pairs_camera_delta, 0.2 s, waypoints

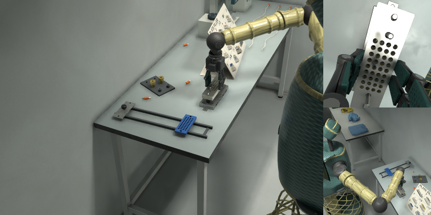R 264 -121 1950, 6 81 58, 88 24 -41, 56. Base. Camera 1140, -5 -81 -58

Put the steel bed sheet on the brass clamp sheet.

position x=+0 y=+0 z=+1 grip=+15 | base forward=+0 left=+0 turn_left=+0.0
